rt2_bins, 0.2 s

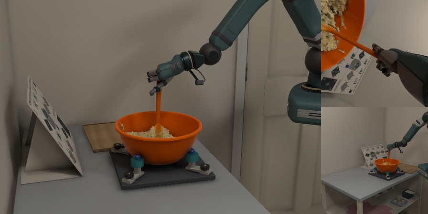R 605 339 293, 94 -7 -33, 8 100 3, 0, tips 64 96 78, 22 42 61, 5 41 54. Base. Camera 29 1611 606, 36 -89 -28, -93 -38 0

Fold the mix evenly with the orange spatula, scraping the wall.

0 138 113 124 129 128 121 255 128 128 128 128 128 128 128 128 128 128 128 128
